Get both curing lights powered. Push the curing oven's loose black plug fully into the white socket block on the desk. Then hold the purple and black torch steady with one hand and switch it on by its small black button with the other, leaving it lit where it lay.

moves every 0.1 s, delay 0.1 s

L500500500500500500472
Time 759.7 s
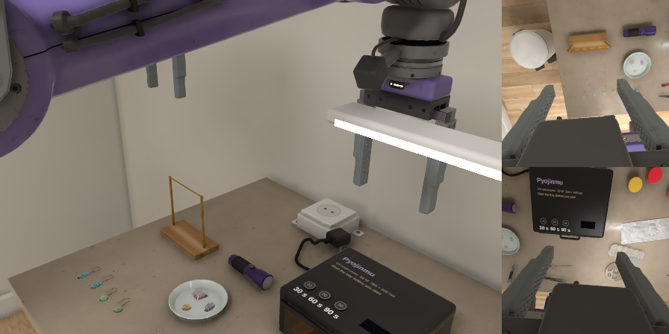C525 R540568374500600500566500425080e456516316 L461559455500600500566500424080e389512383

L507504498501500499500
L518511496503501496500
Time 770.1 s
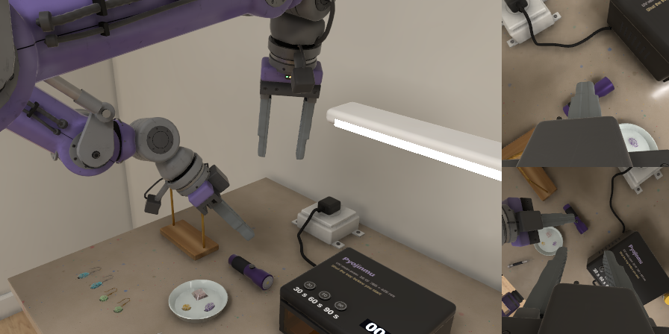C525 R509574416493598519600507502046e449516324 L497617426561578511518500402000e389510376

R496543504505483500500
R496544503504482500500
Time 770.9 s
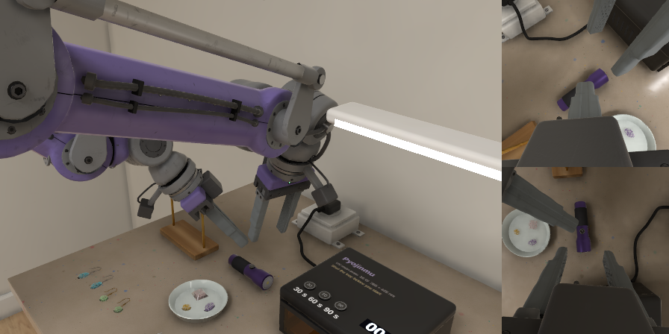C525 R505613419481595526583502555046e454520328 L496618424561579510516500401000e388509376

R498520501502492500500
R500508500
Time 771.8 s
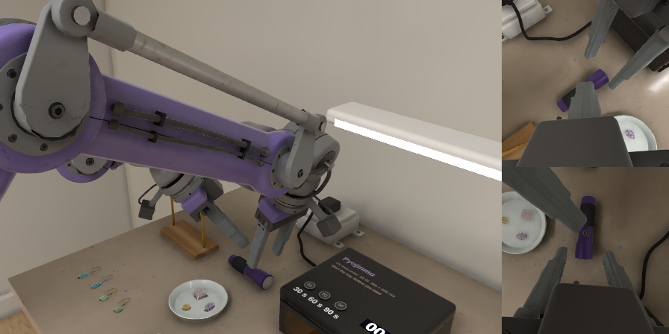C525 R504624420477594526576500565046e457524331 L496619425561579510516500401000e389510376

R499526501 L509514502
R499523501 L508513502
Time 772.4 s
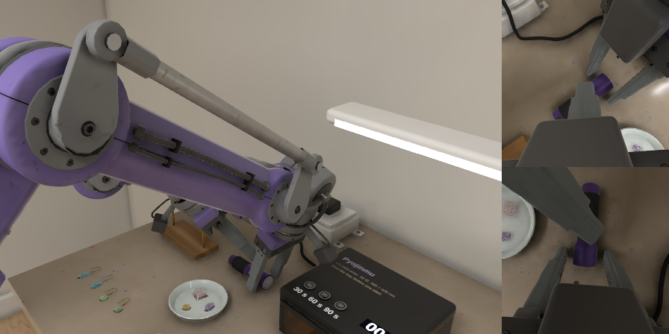C525 R504636420477594526576500565046e460528335 L501626426561579510516500401000e396514380

R500499500500500500460
R500500500500500500460
R500500500500500500460
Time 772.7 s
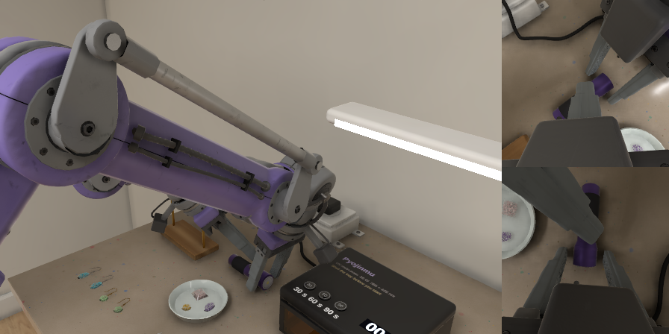C525 R504636420477594526576500565042e460528335 L500626426561579510516500401000e396514380

R500500500500500500465
hold
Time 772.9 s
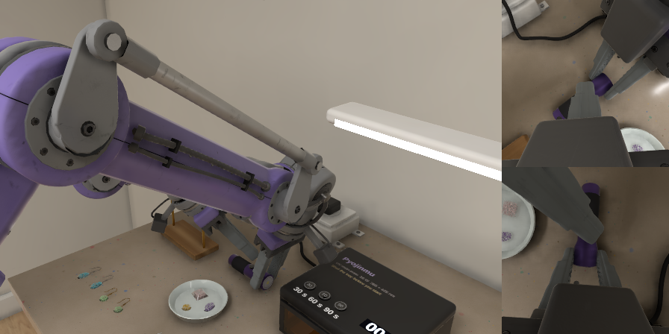C525 R504636420477594526576500565028e460528335 L500626426561579510516500401000e396514380

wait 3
L500506500
L500511500
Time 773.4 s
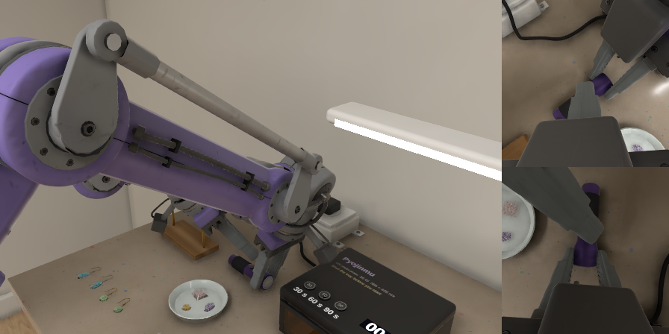C525 R504636420477594526576500565027e460528335 L500626426561579510516500401000e396514380

L500510500
L500508500
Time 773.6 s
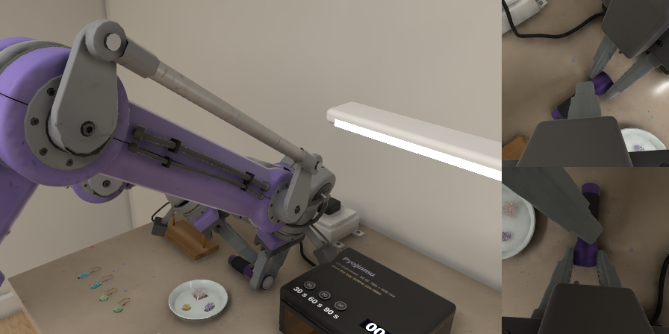C525 R504636420477594526576500565027e460528335 L500628426561579510516500401000e397515381

L500507500
L500506500
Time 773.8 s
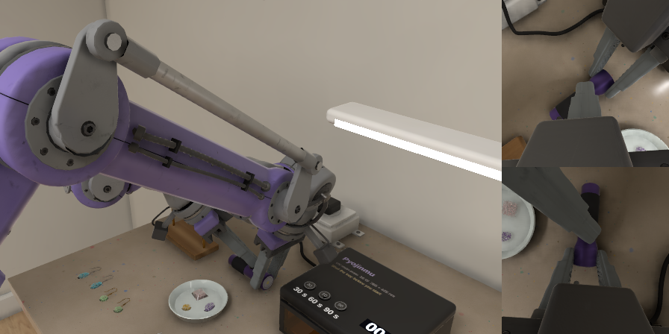C525 R504636420477594526576500565027e460528335 L500630426561579510516500401000e398515382

L500506500
L500505500
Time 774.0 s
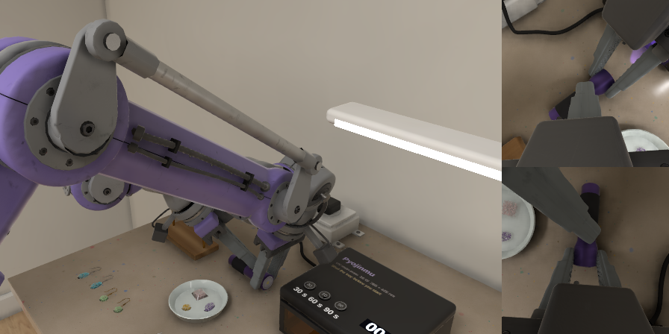C525 R504636420478594526576500565027e460528335 L500630426561578510516500401000e399515382

L500498500
L500490500
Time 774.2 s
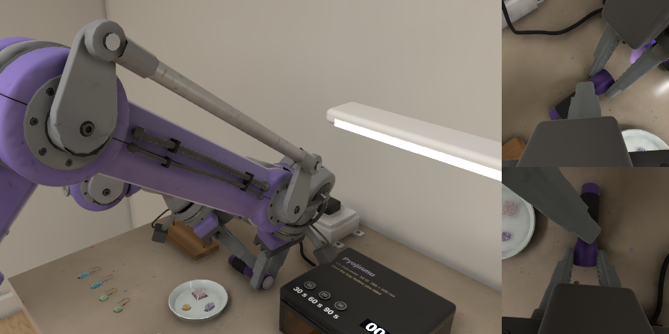C525 R504636420478594526576500565027e460528335 L500630426562578510516500401000e399515382

L500482500
L500479500
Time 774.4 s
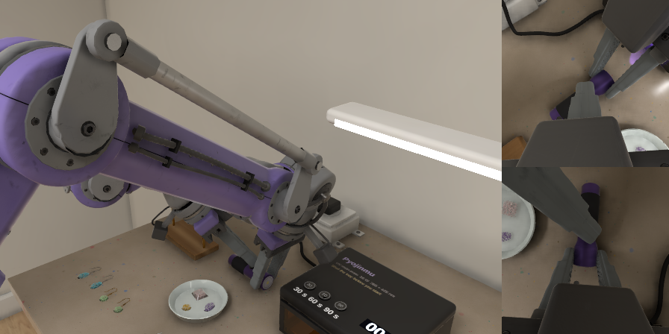C525 R504636420477594526576500565027e460528335 L500629426561579510516500401000e397515381

L500487500
L500496500
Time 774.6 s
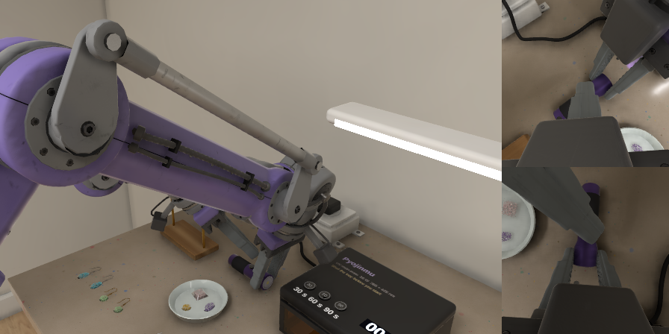C525 R504636420477594526576500565027e460528335 L500624426561579510516500401000e395513379

R500500500
hold
